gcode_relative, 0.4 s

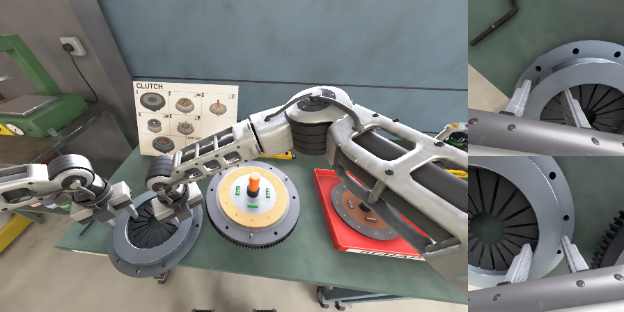R 319 141 38, 2 1 -100, 53 -85 0, 48. L 314 326 37, -3 -1 -100, 52 -85 -1, 49. Base. Head 0 45. Camera 121 1 493, 71 0 -71, 0 -100 0

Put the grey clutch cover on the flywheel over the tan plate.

T1 G91 G1 X-0.8 Y-2.0 Z32.3 A0.1 B-0.1 C0.3 S37.7
T2 G91 G1 X0.9 Y0.2 Z33.1 A0.2 B-0.1 C0.5 S38.6
